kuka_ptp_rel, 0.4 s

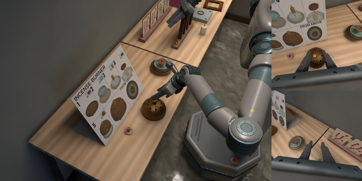R joints 117 51 -122 140 -130 52 85, 557 -154 1009, 58 33 -74, 40 -91 -9, 39. L joints 64 84 -72 139 -120 62 45, 497 363 926, 51 -16 -84, -29 -96 0, 50. Torso joints 680. Camera 369 1193 1867, 19 -65 -74, -95 -30 3

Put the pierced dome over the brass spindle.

L: PTP_REL {A1 -0.36, A2 1.34, A3 0.09, A4 -0.54, A5 1.01, A6 -1.36, A7 -1.84}
